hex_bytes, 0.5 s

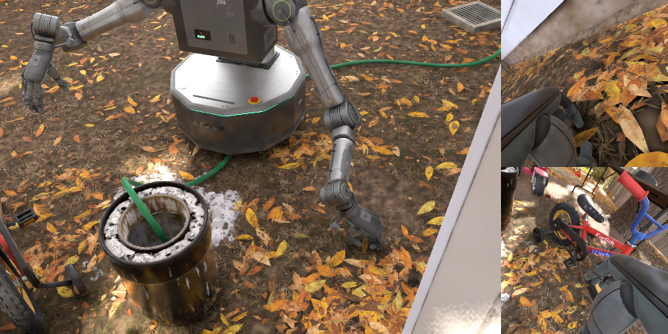R -767 807 1281, 0 100 0, -40 0 -92, 114, tips 18 -13 147, 25 124 148, 5 125 149, -15 125 145, -33 123 122. L 302 1208 871, 0 100 0, -96 0 28, 13, tips 21 -35 127, 21 -80 128, 8 -52 82, -12 -48 73, -25 -48 66. Camera 1205, -5 68 73, 100 7 0

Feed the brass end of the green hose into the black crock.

7FF800800800800800000800800800800800800800800800800800800800800800801801800800800800D997F283280D7F37F18148008008628018098587F981B84A
